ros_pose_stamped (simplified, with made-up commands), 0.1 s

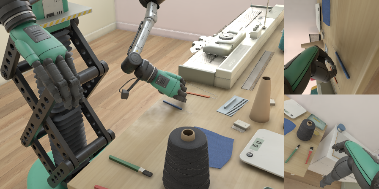R 421 -308 287, 0 0 -100, 100 0 0, 96, tips 15 -12 123, 21 106 124, 4 106 125, -13 107 122, -28 104 102. L 412 186 21, 13 71 -69, -98 18 0, 4, tips 15 -34 123, 16 -60 124, 6 -45 64, -10 -42 58, -22 -41 52. Camera 897 -634 586, -54 68 -50, 79 61 -4
right_pose: {position: {x: 0.4213, y: -0.3079, z: 0.2872}, orientation: {x: -0.707, y: -0.707, z: 0.000, w: 0.000}}
right_gripper: {position: 0.0960}
right_thumb: {thumb_x: 0.0150, thumb_y: -0.0120, thumb_z: 0.1231}
right_index: {index_x: 0.0211, index_y: 0.1056, index_z: 0.1242}
right_middle: {middle_x: 0.0040, middle_y: 0.1063, middle_z: 0.1253}
right_ring: {ring_x: -0.0125, ring_y: 0.1067, ring_z: 0.1216}
right_little: {little_x: -0.0281, little_y: 0.1044, little_z: 0.1022}
left_pose: {position: {x: 0.4125, y: 0.1860, z: 0.0211}, orientation: {x: -0.590, y: 0.706, z: 0.251, w: 0.301}}
left_gripper: {position: 0.0039}
left_thumb: {thumb_x: 0.0155, thumb_y: -0.0337, thumb_z: 0.1235}
left_index: {index_x: 0.0158, index_y: -0.0604, index_z: 0.1245}
left_middle: {middle_x: 0.0065, middle_y: -0.0448, middle_z: 0.0644}
left_ring: {ring_x: -0.0099, ring_y: -0.0424, ring_z: 0.0576}
left_little: {little_x: -0.0218, little_y: -0.0411, little_z: 0.0523}

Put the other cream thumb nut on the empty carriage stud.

right_pose: {position: {x: 0.4213, y: -0.3076, z: 0.2873}, orientation: {x: -0.707, y: -0.707, z: 0.000, w: 0.000}}
left_pose: {position: {x: 0.4122, y: 0.1875, z: 0.0230}, orientation: {x: -0.609, y: 0.730, z: 0.200, w: 0.239}}
left_gripper: {position: 0.0000}
left_thumb: {thumb_x: 0.0160, thumb_y: -0.0377, thumb_z: 0.1224}
left_index: {index_x: 0.0157, index_y: -0.0574, index_z: 0.1237}
left_middle: {middle_x: 0.0064, middle_y: -0.0448, middle_z: 0.0650}
left_ring: {ring_x: -0.0106, ring_y: -0.0421, ring_z: 0.0578}
left_little: {little_x: -0.0213, little_y: -0.0414, little_z: 0.0527}
